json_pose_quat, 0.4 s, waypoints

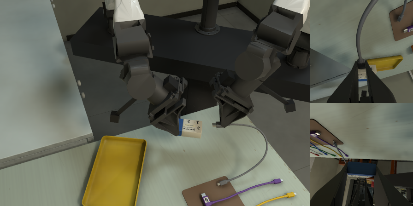R 429 10 100, -8 74 -67, -98 -19 -10, 45. L 392 127 115, 26 -50 -83, 95 30 12, 13. Camera 930 117 690, -67 -22 -71, -30 95 0
{"right": {"position": [0.429, 0.010, 0.100], "rotation": [0.292, -0.716, 0.567, 0.284], "gripper": 0.045}, "left": {"position": [0.392, 0.127, 0.115], "rotation": [0.268, 0.577, 0.761, -0.126], "gripper": 0.013}}

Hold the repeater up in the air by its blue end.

{"right": {"position": [0.418, -0.007, 0.127], "rotation": [0.342, -0.690, 0.588, 0.247], "gripper": 0.040}, "left": {"position": [0.402, 0.121, 0.144], "rotation": [0.271, 0.658, 0.691, -0.124], "gripper": 0.003}}
